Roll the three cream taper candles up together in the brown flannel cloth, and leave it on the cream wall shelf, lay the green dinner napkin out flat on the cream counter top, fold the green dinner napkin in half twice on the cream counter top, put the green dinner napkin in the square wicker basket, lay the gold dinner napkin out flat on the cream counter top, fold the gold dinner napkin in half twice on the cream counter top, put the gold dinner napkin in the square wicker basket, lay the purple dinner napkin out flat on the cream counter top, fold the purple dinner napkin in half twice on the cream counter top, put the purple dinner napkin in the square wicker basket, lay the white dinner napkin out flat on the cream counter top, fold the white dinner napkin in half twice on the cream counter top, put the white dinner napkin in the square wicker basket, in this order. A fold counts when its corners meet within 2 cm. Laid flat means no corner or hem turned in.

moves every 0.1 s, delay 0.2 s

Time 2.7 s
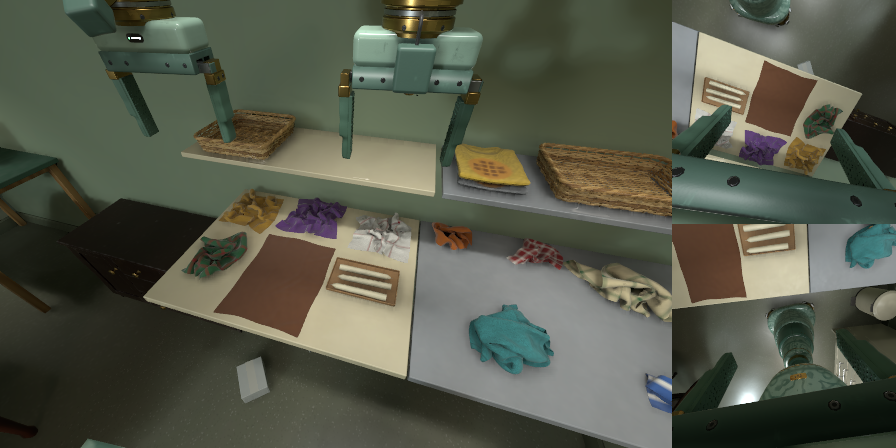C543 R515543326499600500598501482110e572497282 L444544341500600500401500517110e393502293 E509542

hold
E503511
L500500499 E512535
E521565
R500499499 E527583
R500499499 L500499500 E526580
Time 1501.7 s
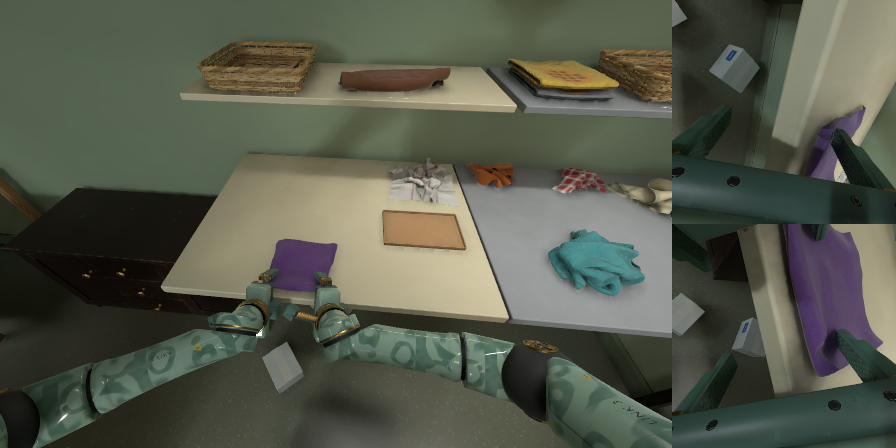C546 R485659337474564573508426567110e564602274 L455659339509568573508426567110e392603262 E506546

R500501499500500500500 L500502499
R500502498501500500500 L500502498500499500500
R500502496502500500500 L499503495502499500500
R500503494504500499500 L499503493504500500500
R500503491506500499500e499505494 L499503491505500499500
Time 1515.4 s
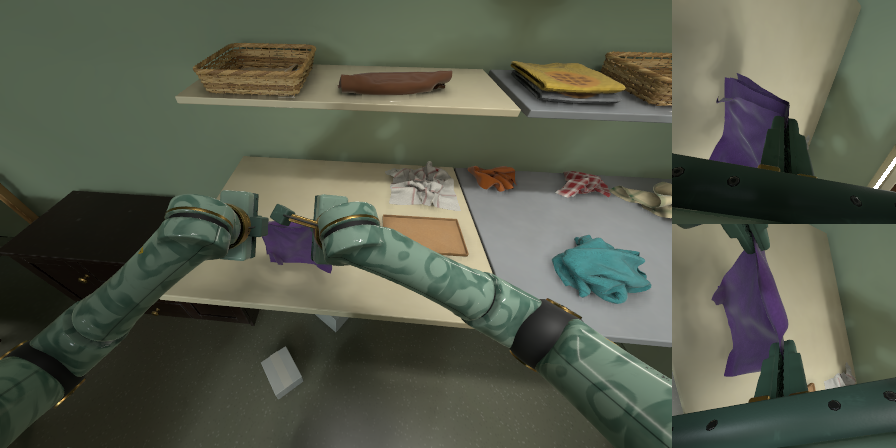C546 R487601346473565571508428569003e565591283 L457602347508569572508428569003e398600276 E506546

B527500500
B527500501
B525500501
B524500500
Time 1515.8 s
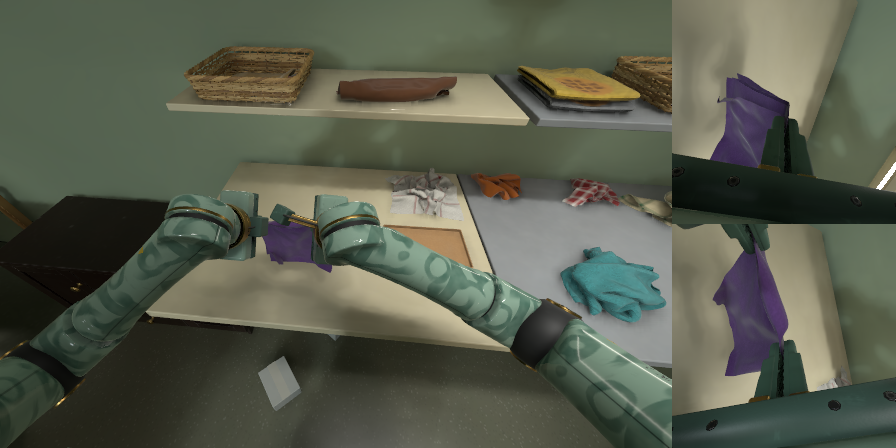C546 R487601346473565571508428569003e565591283 L457602347508569572508428569003e398600276 E506546

B521500500
B516500500
B512500500
B508500500
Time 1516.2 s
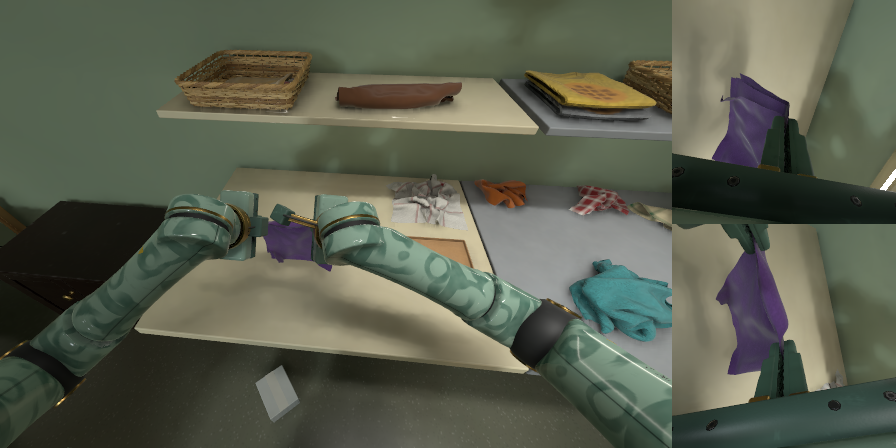C546 R487602346473565571508428569003e565591283 L457602347508569572508428569003e398600276 E506546

hold
hold
hold
hold
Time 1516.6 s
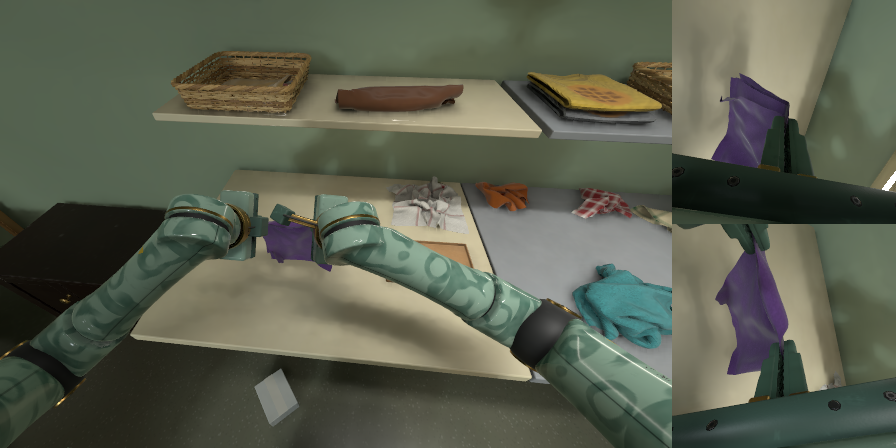C546 R487602346473565571508428569003e565591284 L457602347508569572508428569003e398600277 E506546

hold
hold
hold
hold
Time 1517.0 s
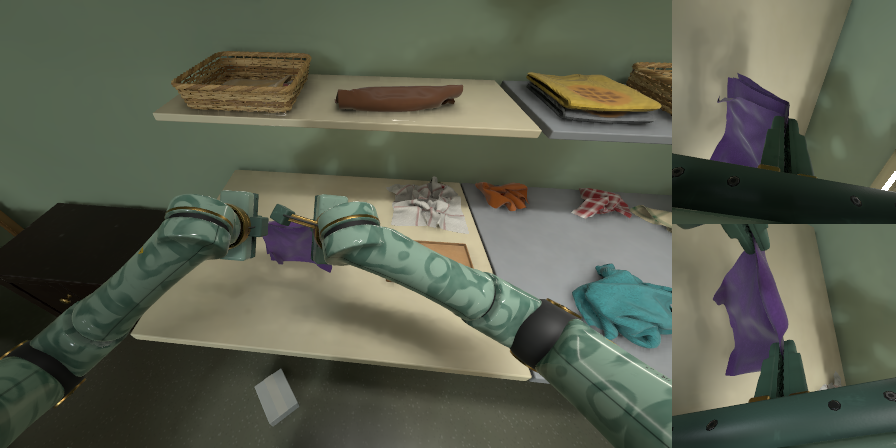C546 R487601346473565571508428569003e565591284 L457602347508569572508428569003e399600277 E506546

hold
hold
hold
hold
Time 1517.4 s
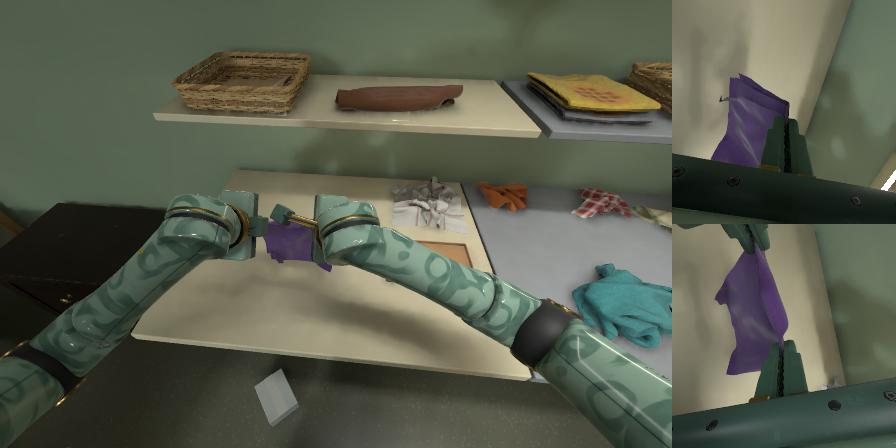C546 R487601346473565571508428569003e565591284 L457602347508569572508428569003e399600277 E506546

hold
hold
hold
hold
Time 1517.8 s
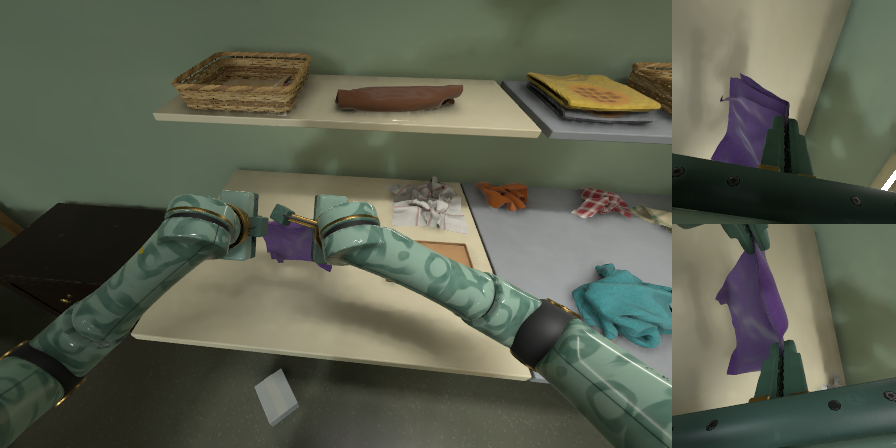C546 R487601346473565571508428569003e565591284 L457602347508569572508428569003e399600277 E506546

hold
hold
hold
R500500496497500500500 L500501496496500500500
R500501491493500501500 L500502492493500501500
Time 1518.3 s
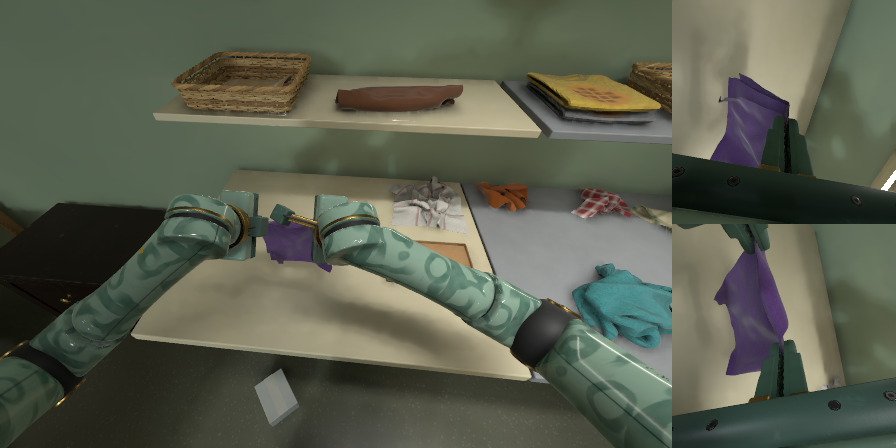C546 R487601346473565571508428569003e565591284 L457602347508569572508428569003e399600277 E506546

R500503486490500501500 L500502486490500501500
R500504482489500501500 L500503481488500501500
R500504477487500501500 L500505476487500502500
R500504473486500501500 L500506473486500502500
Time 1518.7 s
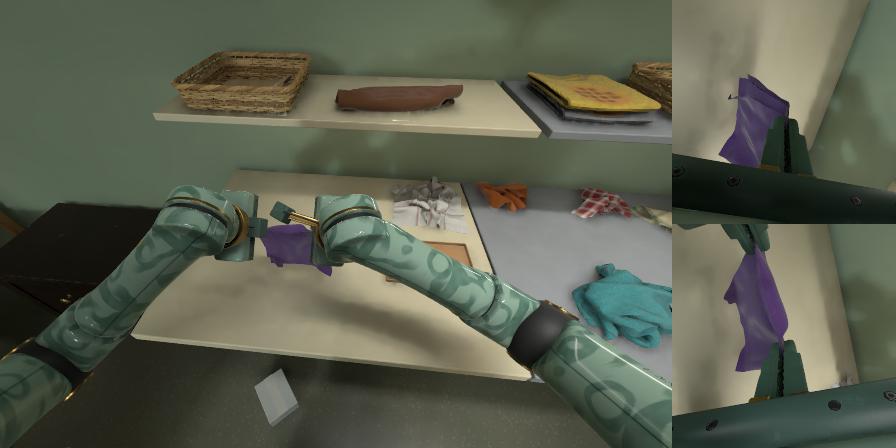C546 R487602342472572564509436576003e564592284 L457603343508577564509436576003e400600278 E506546

R500505471486500501500 L501506471485500502500e491486511
R500506469486500501500 L501506470485501502500e482475515
R500506469485500501500 L499506469485501502500e477468516
R499506470485500501500 L499507470484500501500e479468515
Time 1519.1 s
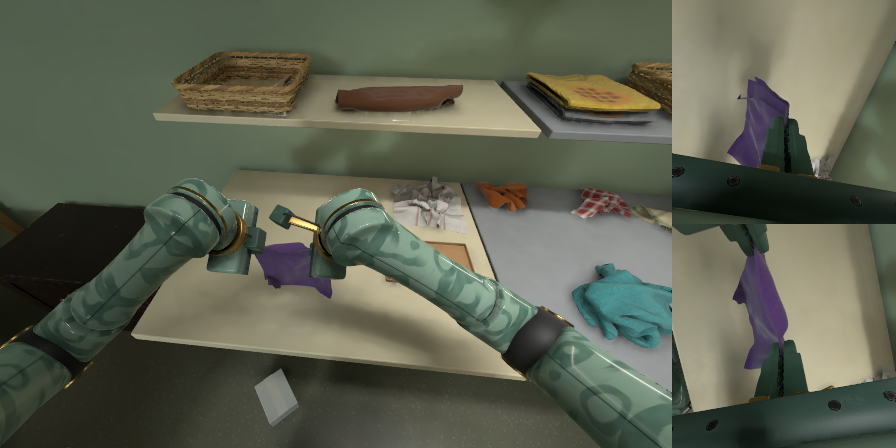C546 R487605330471583548510453588003e562594283 L457605331505588547511452587003e400597281 E506546

R499506472485500501500 L499507472484500501500e484471513
R500507475486500501500 L499507474485500501500e488475510
R500507480487500500500 L499507479486500501500
R499507485488500500500 L499508484488500501500
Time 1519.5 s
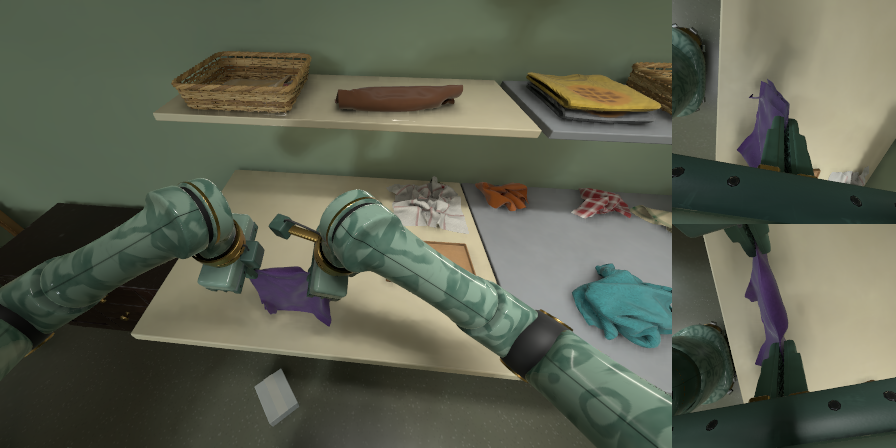C546 R486607318469590529512473596003e562594282 L457608319503596527512472595003e392585287 E506546

R499509490491500501500 L499510489491500501500
R500512493494500501500 L499512493493500501500
R500514495495500501500 L500513495495500501500
R500513497495500500500 L500513497496500501500
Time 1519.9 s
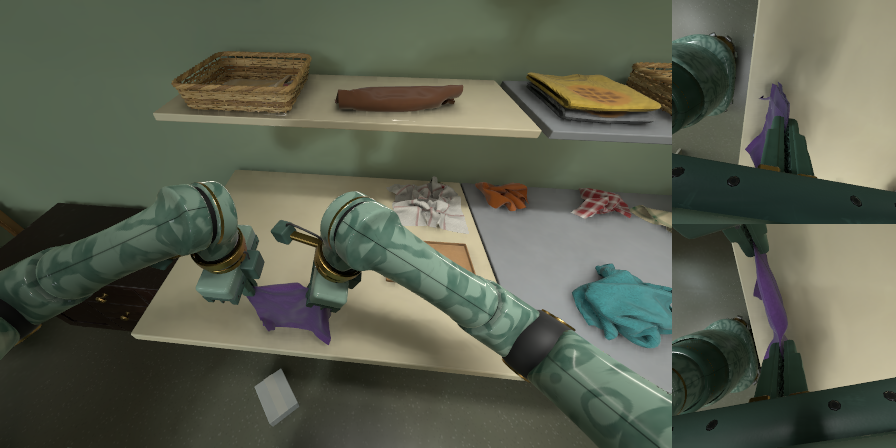C546 R486611312467593516512488599003e563594282 L456612313502599512512488599003e390580289 E506546

R500510500496500500500 L500510500496500500500
R500506504497499500500 L500506504496500500500
R501504509497500501500 L501504509497500500500
R502502512497500501500e496500500 L502503513497500500500
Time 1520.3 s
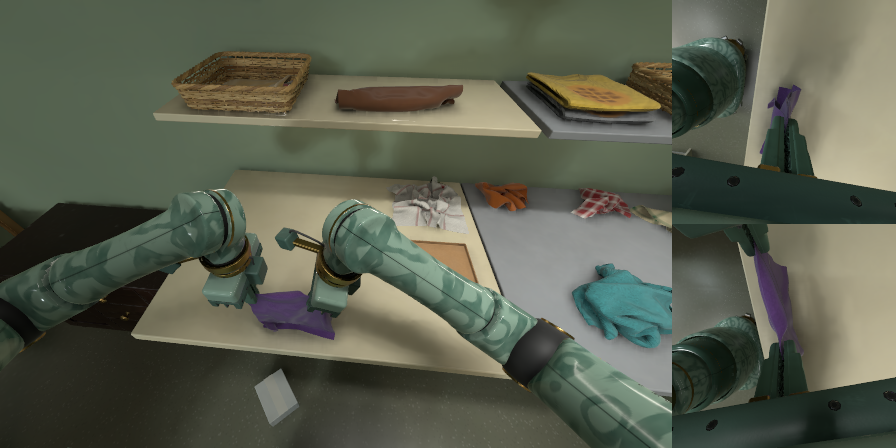C546 R486616311467594510512494599003e563597280 L456617313501600505512495599003e390583288 E506546

R502503514497500500500 L502503514497500500500
R501504514497500500500 L501504514498500501500
R501506513497500500500 L501506513497500501500e510506504
R502508513497500500500 L502508513497500500500
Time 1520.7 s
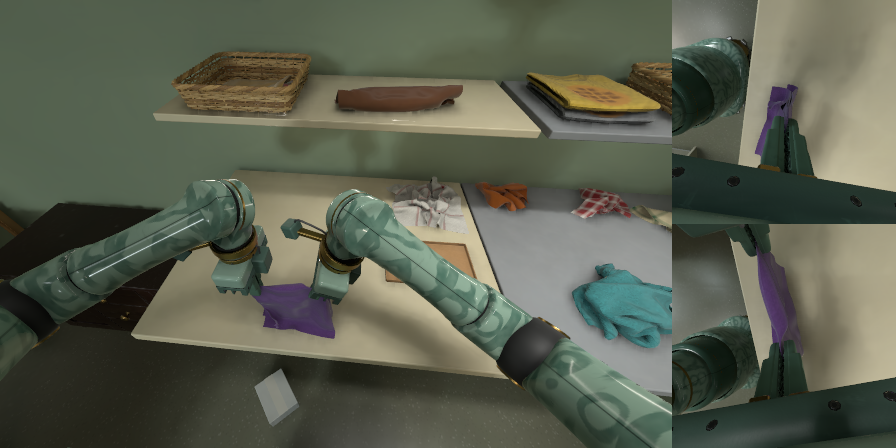C546 R486618317466594505512499599003e561596280 L457619318500600501512499599003e393583290 E506546

R502510513497500501500 L502510513497500500500
R501511513497500501500 L501511513497500501500
R501513513496500500500 L502513513496500501500
R501514513496501500500 L502514513496500500500
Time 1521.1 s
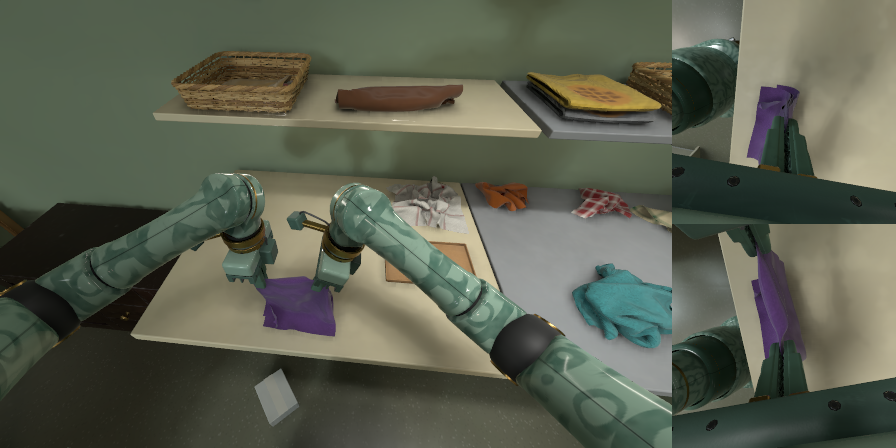C546 R487622323466594500511504599003e560596281 L458623324499600496512504599003e397586291 E506546

R501515512497501501500 L502515512497500500500
R502516512497500501500 L501515512497500500500
R502517511497500500500 L501516511497500501500
R501517511497500500500 L501517511496500501500
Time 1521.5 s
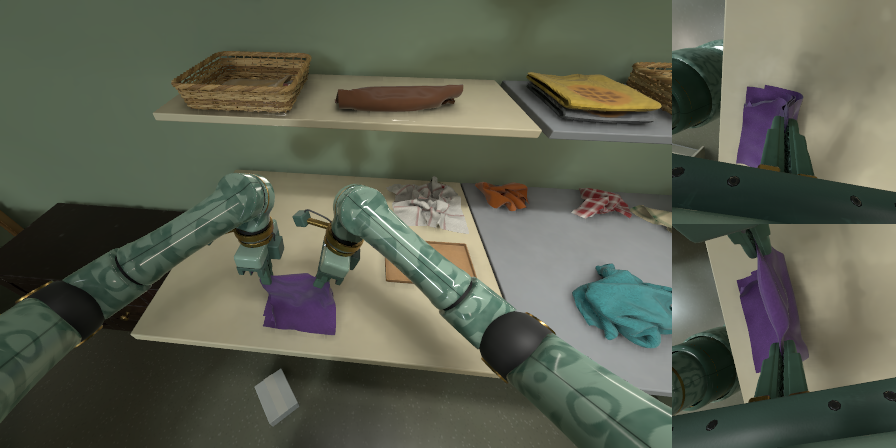C546 R488629328465593494512510599003e557595282 L458629330499599490512511599003e403589292 E506546

R501516511496500500500 L501517510496500500500e516509500
R501515510496500500500 L501515510497500500500e516509499
R501513509497500501500 L501514509498500501500
R501511508498500501500 L502512508498500501500
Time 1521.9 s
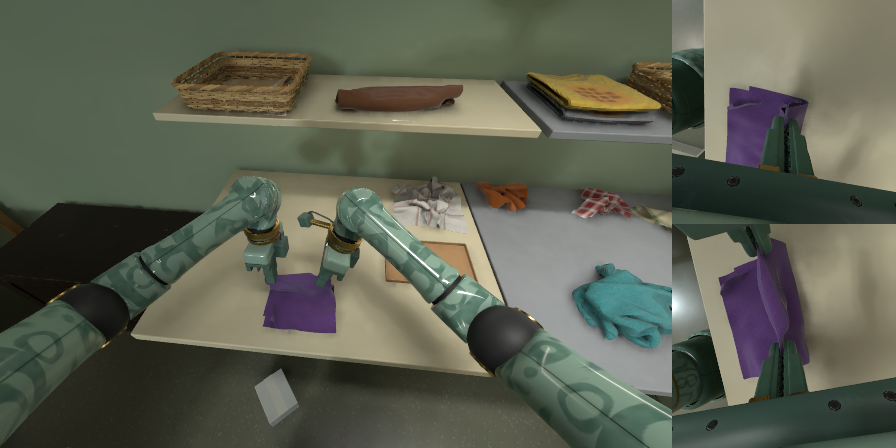C546 R488636333465593488511517598003e552594283 L459637334498599483512517598003e409592293 E506546

R501511508498501500500 L502510508497500500500
R501510508497501500500 L501509508497499500500
R500508507497500500500 L501508507498499500500
R500507507498500500500 L501507506498500500500
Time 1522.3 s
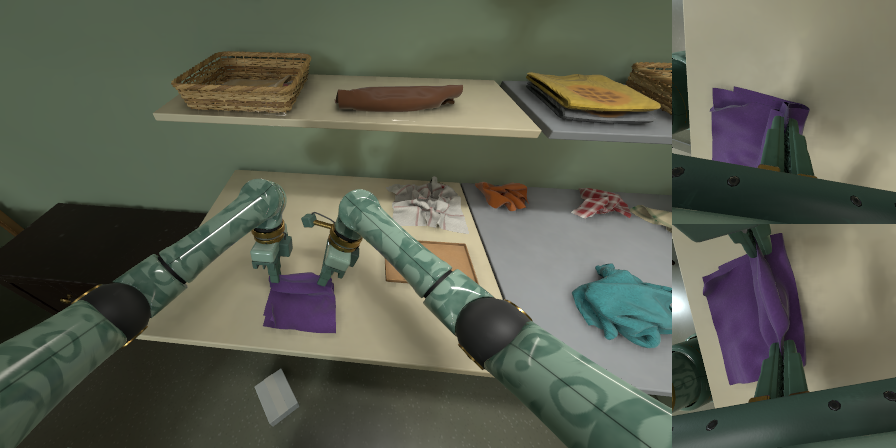C546 R489642337464592484512521597003e548591285 L459642339498598479512522597003e416594294 E506546

R501506506498500500500 L501507506497501500500
R501505507498500500500 L500506506497500501500
R501505506498500500500 L500505505
R500503504498500500500 L500503504499500500500
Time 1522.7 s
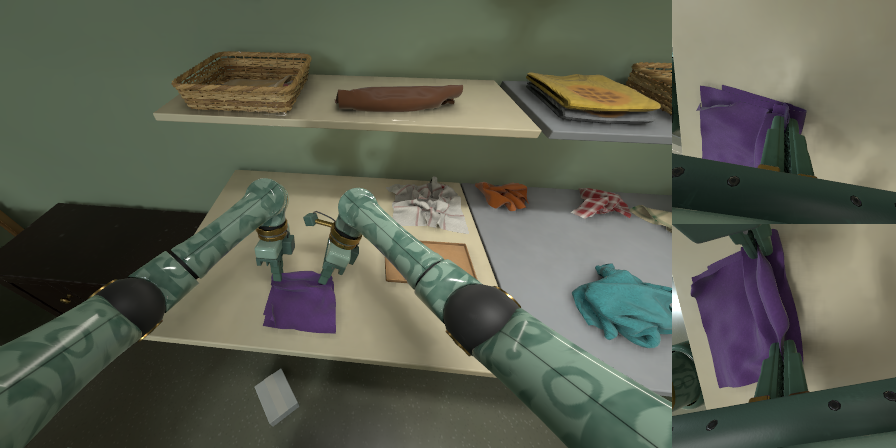C546 R489645340463591480511525596003e544587287 L460646342497597474512526596003e420593296 E506546

R501502502
hold
L500501500
hold
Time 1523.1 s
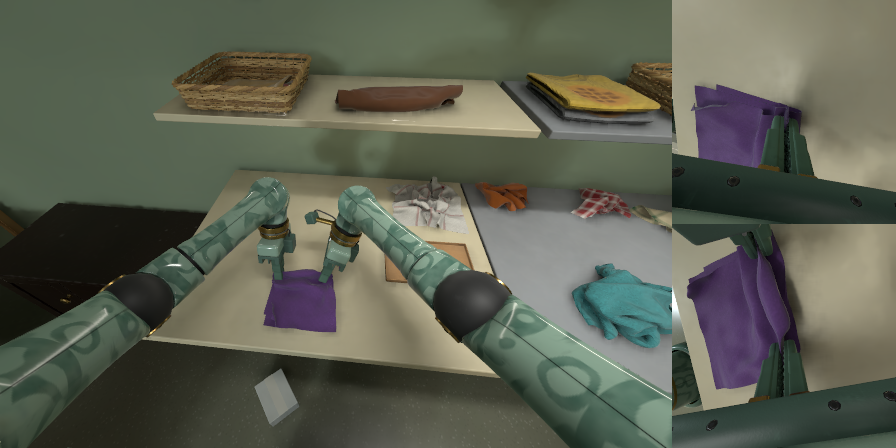C546 R489646342463590478511528595003e539582290 L460647343497596473512527596003e423592297 E506546

L500500500
R500497500502500500500 L500496499501500500500
R500493499504500500500 L500492499503500500500
R500488496505500499500 L500487497505500500500
R500484495505500499500 L500484495505500499500
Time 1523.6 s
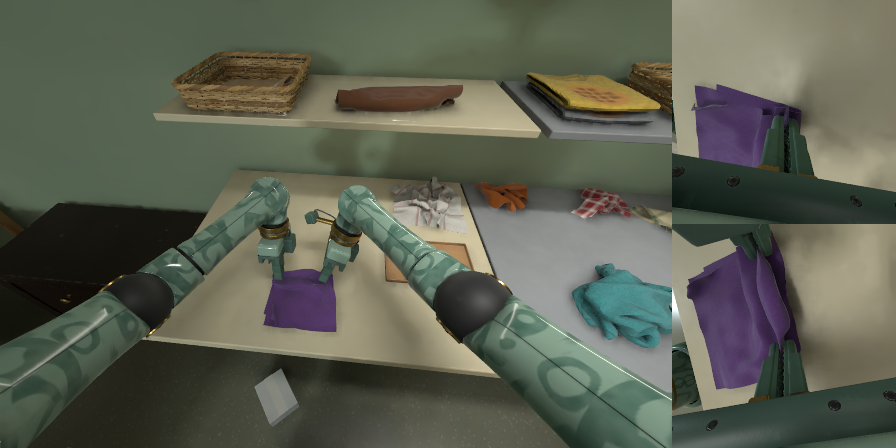C546 R489645342463591479511527596003e540583289 L460646343497596474511527596003e423592297 E506546

R499482493505500500500 L499483493505500499500
R499482490506500500500 L498482491505500499500
R499482487506500500500 L498481487505500500500
R499481484505500500500 L499480484505500500500
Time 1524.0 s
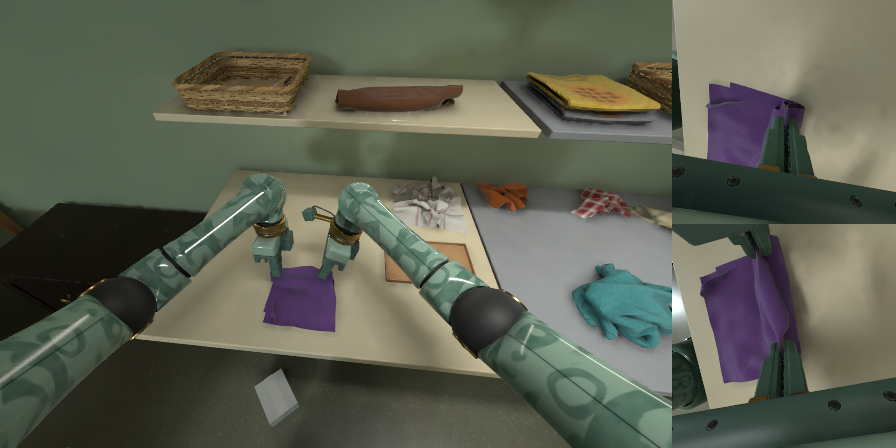C546 R489639340464592486511519597003e547589286 L460640341498598482512519598003e417592295 E506546

R499480482505500499500 L499480482505500499500e481497494
R498479481505500499500 L498480481505500499500e481496494
R498479482505500500500 L498480482505500499500e482493496
R498480482505500500500e508505496 L498479483505500499500e483490498
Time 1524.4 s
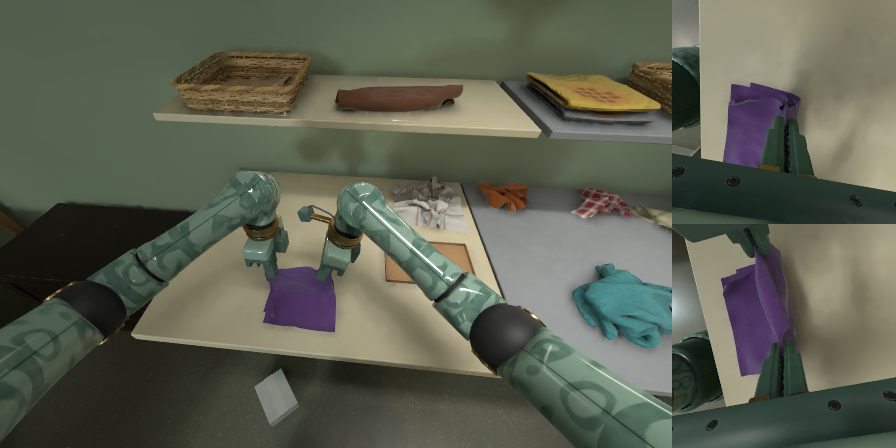C546 R489631334465594495512510599003e554594283 L459632335499600490512510599003e408591293 E506546

R498480483504500499500e506502498 L498479484504500500500e484489500
R499479484504500499500e506498501 L498479484503500500500
R498478484504499500500 L498478483503500500500
R498478483503499500500 L498478483503500499500
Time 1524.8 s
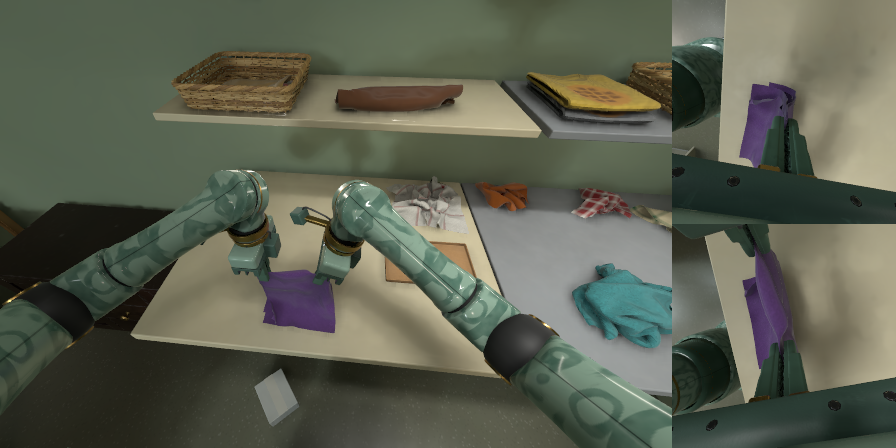C546 R488622326466594502512502599003e558596281 L458623328500600499512502599003e400587291 E506546

R499479484503500499500 L499479484503500499500
R499481486503500499500 L499481486503500500500
R499486490502500500500 L499486490503500500500
R499491493502500500500 L499491494
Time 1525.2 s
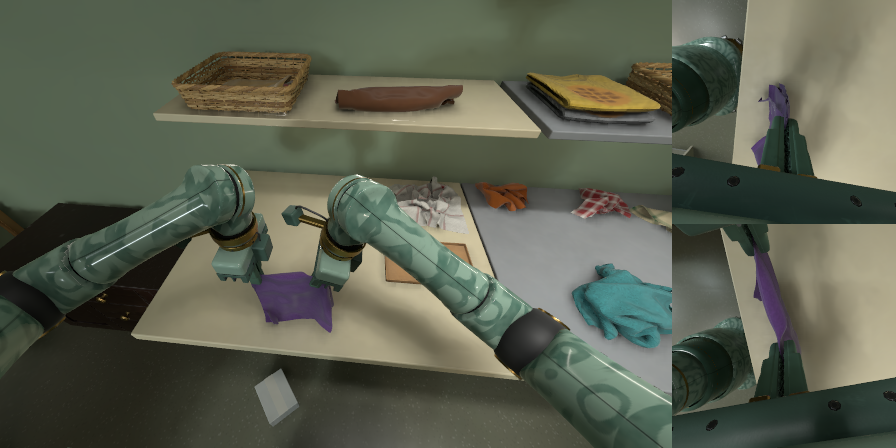C546 R487613319467594508512496599003e561593283 L457614321501600504512496599003e394581292 E506546

L500495497501500500500
hold
hold
hold
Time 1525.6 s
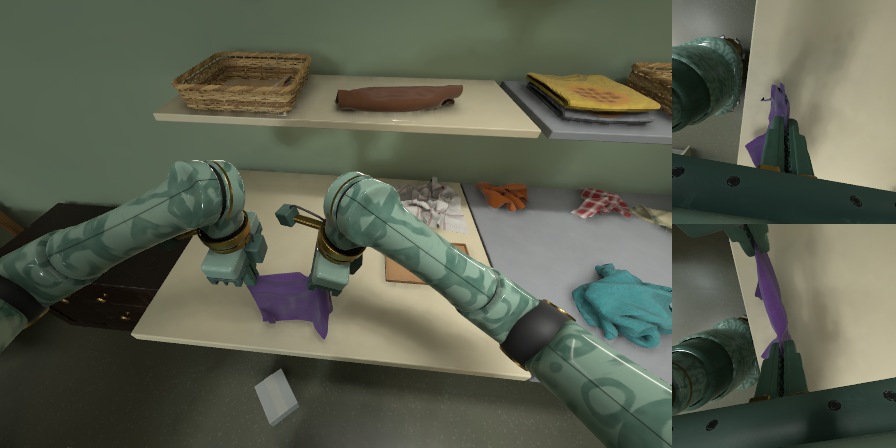C546 R486609316467594511512492599003e562592284 L457610317501600507512493599003e392577293 E506546

R500499499
hold
hold
L500499500
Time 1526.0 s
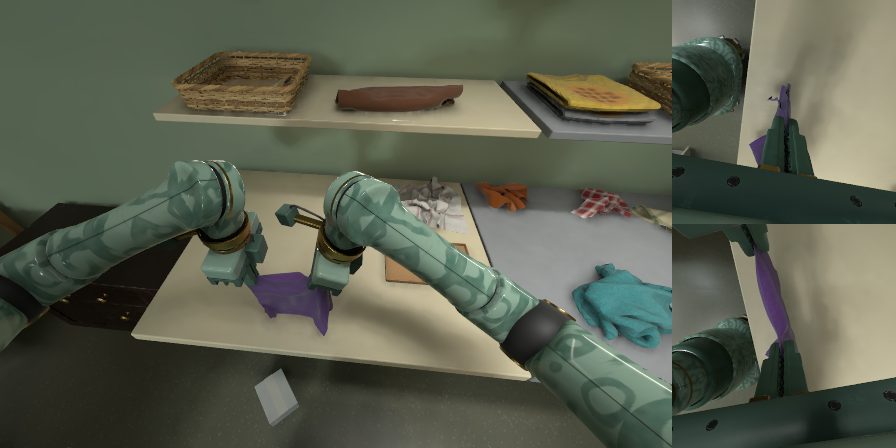C546 R486609316467594511512493599003e562591284 L457609317501600507512493599003e392577293 E506546

hold
hold
L500500500
hold
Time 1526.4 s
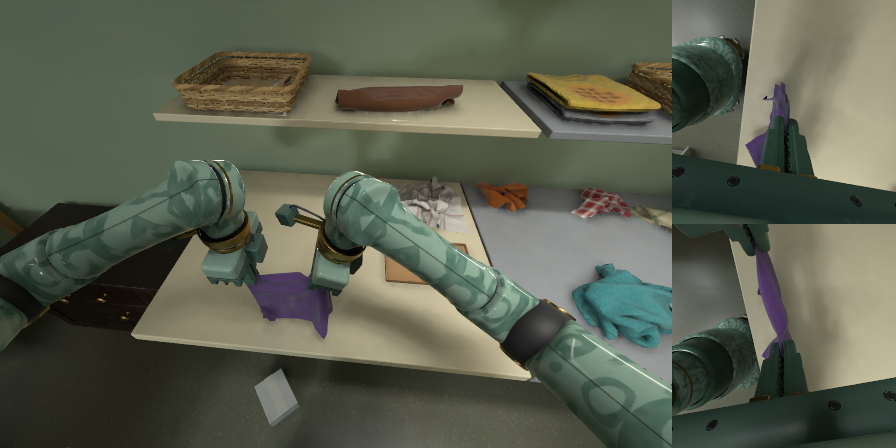C546 R486609316467594511512493599003e562591284 L457609318501600507512493599003e392577293 E506546

hold
hold
R500499498 L500499498 B502500500
R500499496 L500499495 B504500500
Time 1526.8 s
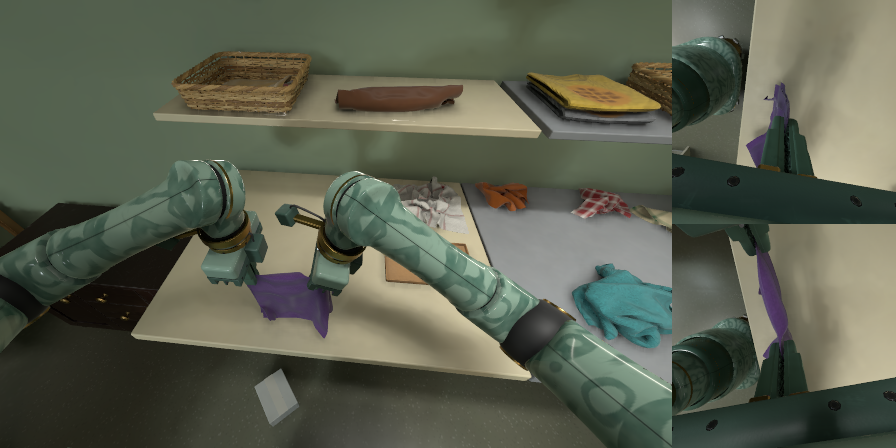C546 R486609316467594511512493599003e562591284 L457609318501600507512493599003e392577293 E506546

R500500494 L499500493 B506500500
R499500491e500504498 L499500491 B509500500
R499500489e499504497 L499500489 B511500500
R498500488 L499500489 B513500500
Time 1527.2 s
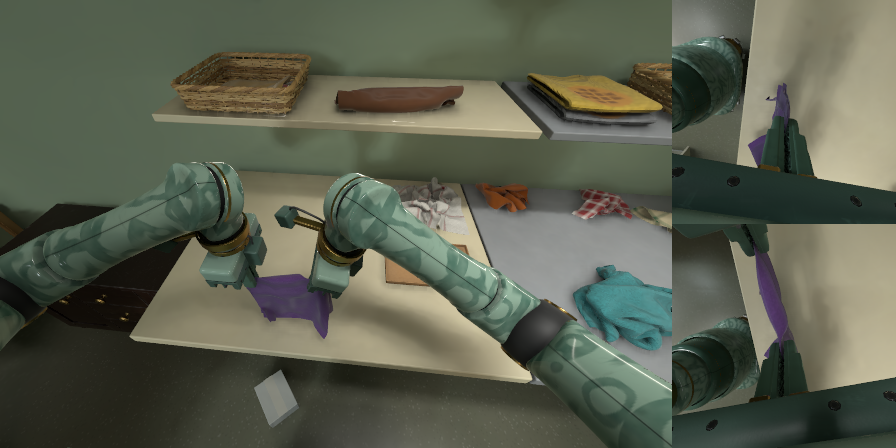C546 R486609315467594511512493599003e563592284 L457609316501600507512493599003e391577292 E506546

R499499486 L499500487 B514500500
R499499485 L498500485e496501496 B514500499
R499499485 L498499484e496501496 B515500499
R499500485 L498500485 B515500500
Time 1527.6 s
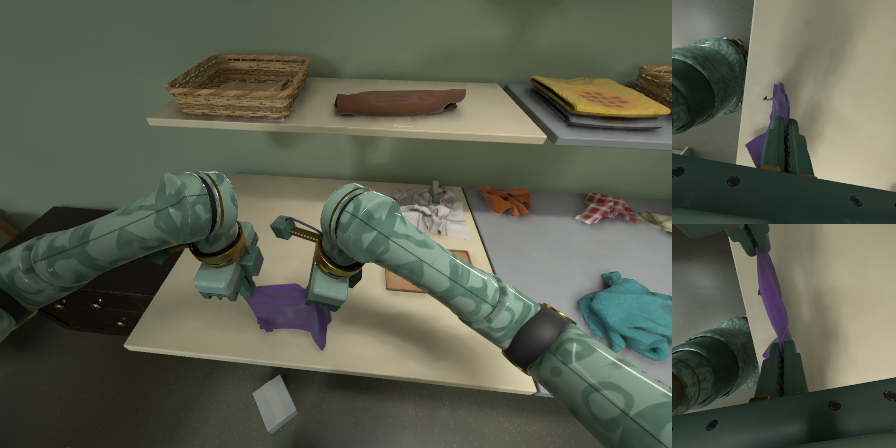C546 R486609309467594511512493599003e563593283 L456609311501600507512493599003e389576291 E506546

R499500486 L499500486 B515500500
R498500487 L499500487 B514500500
R499499488 L499499488 B512500500
R499499489 L499500489 B510500500
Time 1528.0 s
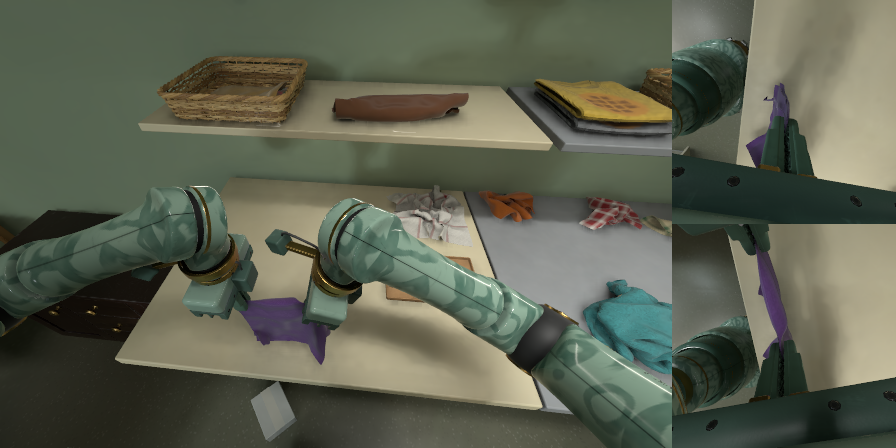C546 R485609303467594511512493599003e564593283 L455609304501600507512493599003e387576290 E506546

R499499491 L499500491 B509500500
R500500494 L499500494 B506500500
R500500497 L500499497 B503500500
hold
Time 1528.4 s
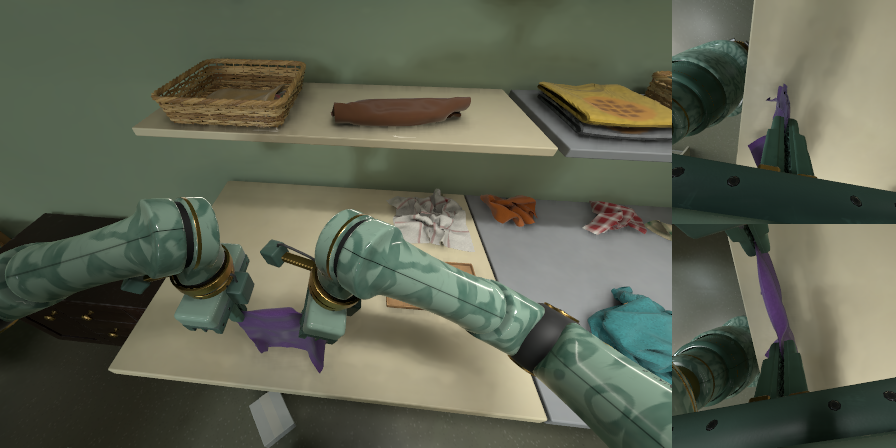C546 R484608299467594511512492599003e564592283 L455609300501600507512493599003e386575289 E506546

hold
L500500500
hold
hold
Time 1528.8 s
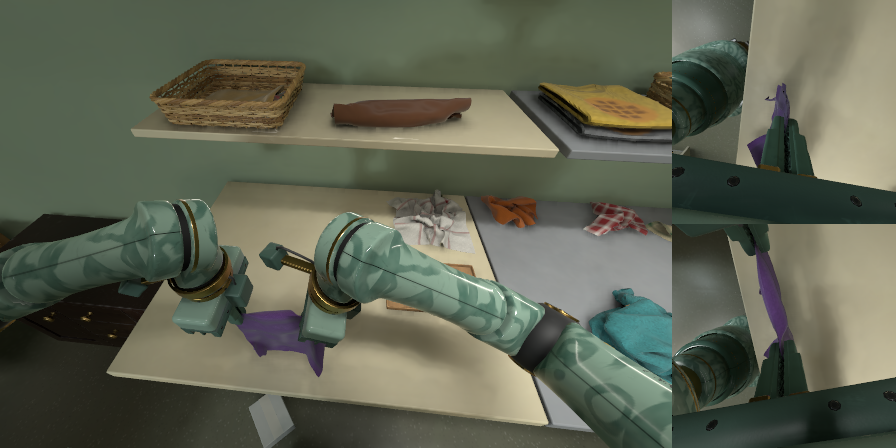C546 R484608298467594511512493599003e564592283 L455609299501600507512493599003e386575289 E506546

hold
hold
hold
hold
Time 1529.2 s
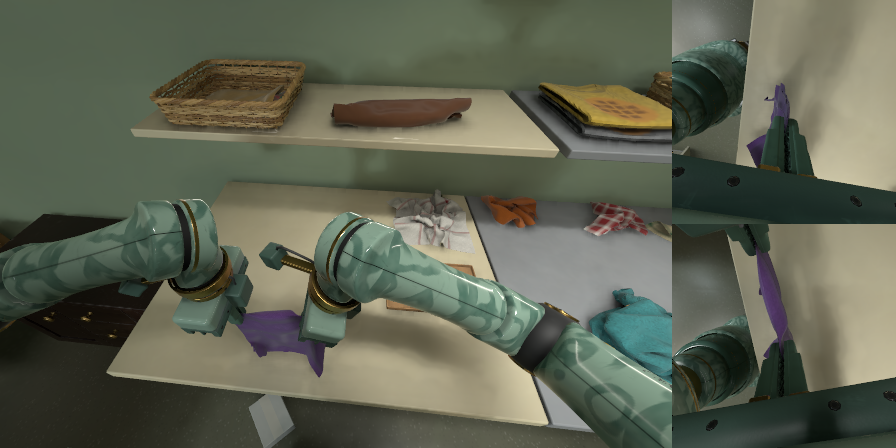C546 R484608298467594511512493599003e564592283 L455609300501600507512493599003e386575289 E506546

R500500499 L500500499
R500503496 L500503496
R500507493499500500500 L500507493499500500500
R500510492 L499510492
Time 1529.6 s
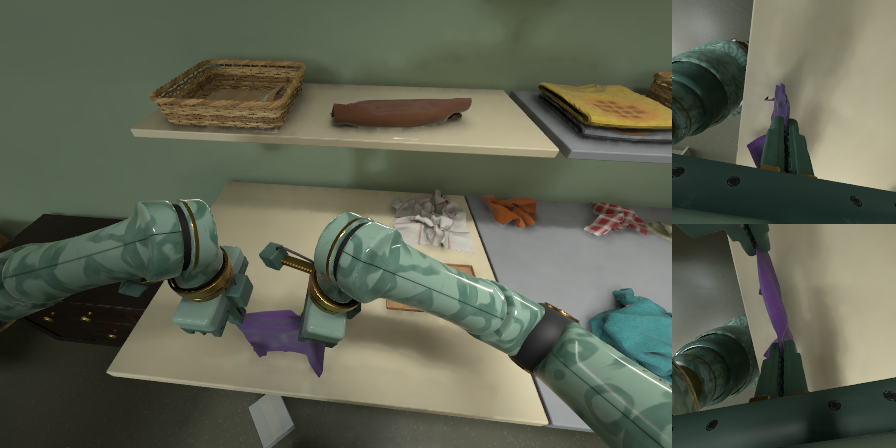C546 R484608298467594511512493599003e564592283 L455609299501600507512493599003e386575289 E506546

R499511493499500501500 L499511492499500500500
R499510496498500501500 L500510496499499500500
R500507500 L500508500499500500500
R501505504499500500500 L500505503499500500500
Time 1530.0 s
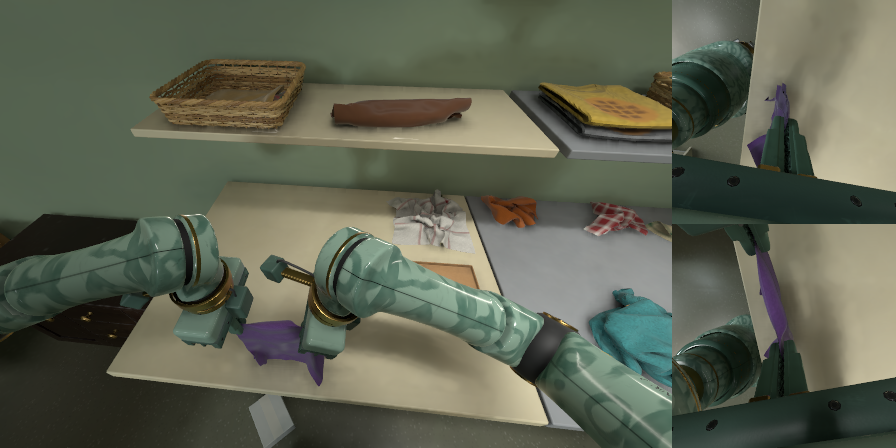C546 R484613295467594510512494599003e565596280 L455613296501600506512494599003e385578286 E506546

R501504506 L501504505499500500500
R501503507499500500500 L501503507
R501502508 L501502509
R501502511e498502498 L501501512500500500500
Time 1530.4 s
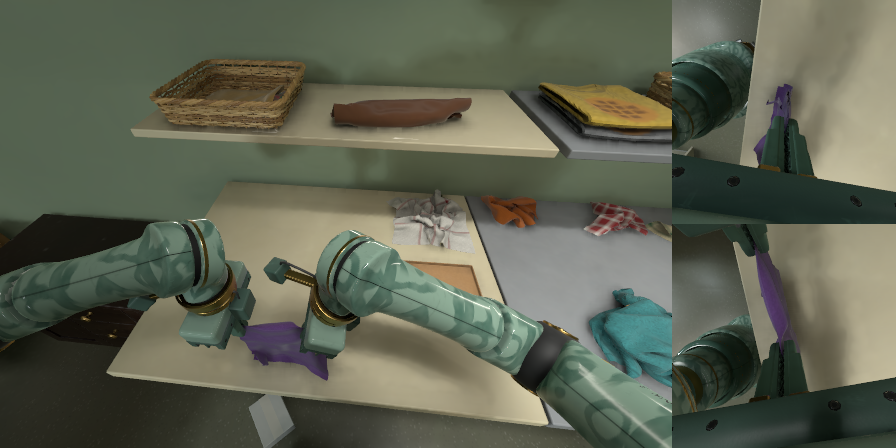C546 R484615296466594508512496599003e565597279 L455616297501600504512496599003e386580285 E506546

R501502514e497502499 L502501514
R502501516e498500501 L502501515499500500500
R502501516499500500500e498498502 L502501516
R502501516 L502501516
